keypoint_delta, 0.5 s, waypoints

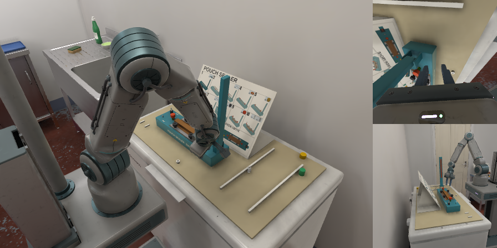R 27 658 738, -2 88 47, -66 34 -67, 33. Base. Camera 764, -4 58 81, 100 6 0

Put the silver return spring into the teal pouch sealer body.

R689526495456532448450498445 B500500500
